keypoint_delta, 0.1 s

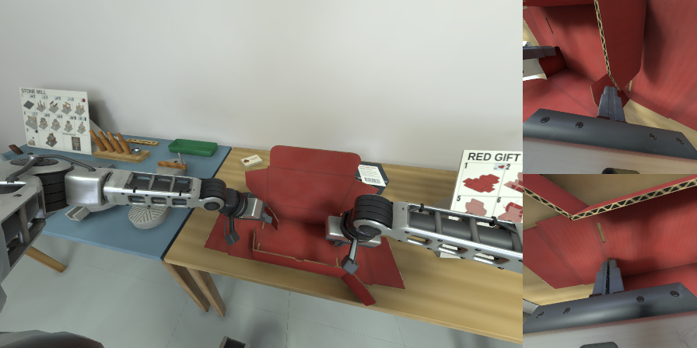R 220 468 257, 6 96 27, -98 0 22, 2. L 19 454 322, 63 75 20, -74 52 42, 0. Base. Camera 1261, 0 64 77, 100 0 0

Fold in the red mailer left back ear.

R499509500496500498505500496 L465496495479514497488511496 B500500500
